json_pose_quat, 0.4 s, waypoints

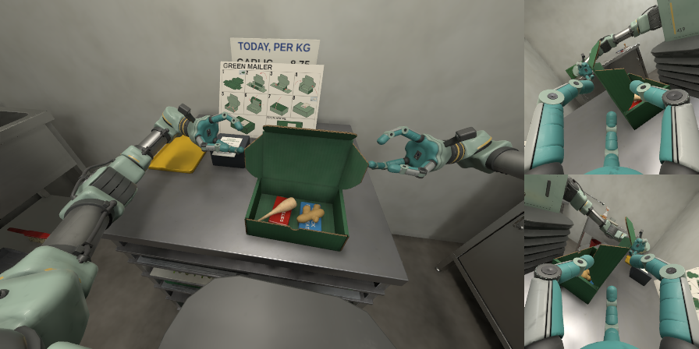R 526 -189 1027, -33 94 0, 94 33 -2, 60, tips 0 -38 146, 33 19 146, -32 19 146. L 531 178 1023, -34 -94 2, -94 34 6, 60, tips 0 38 146, 33 -19 147, -33 -19 147. Base. Head 11 41. Camera 110 17 1301, 73 15 -67, 20 -98 0
{"right": {"position": [0.526, -0.189, 1.027], "rotation": [0.581, -0.415, -0.573, -0.402], "gripper": 0.060, "thumb": [0.000, -0.038, 0.146], "index": [0.033, 0.019, 0.146], "middle": [-0.032, 0.019, 0.146]}, "left": {"position": [0.531, 0.178, 1.023], "rotation": [0.598, 0.416, -0.561, 0.393], "gripper": 0.060, "thumb": [0.000, 0.038, 0.146], "index": [0.033, -0.019, 0.147], "middle": [-0.033, -0.019, 0.147]}, "base": [0.000, 0.000, 0.000], "head": [0.200, 0.722]}

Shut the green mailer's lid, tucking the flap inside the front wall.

{"right": {"position": [0.528, -0.188, 1.024], "rotation": [0.597, -0.416, -0.562, -0.393], "gripper": 0.061, "index": [0.034, 0.019, 0.147], "middle": [-0.033, 0.019, 0.146]}, "left": {"position": [0.530, 0.179, 1.023], "index": [0.033, -0.019, 0.146]}, "base": [0.000, 0.000, 0.001]}
